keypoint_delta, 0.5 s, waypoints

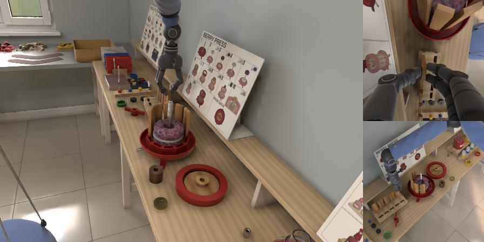R -20 483 1107, 0 100 0, -96 0 -29, 7, tips 0 -15 176, 15 15 178, -15 14 178. Base. Camera 1452, 4 50 86, 100 -8 0

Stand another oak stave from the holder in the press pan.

R483397466492499498505499502t500513494i500490496m500488496 B500500500
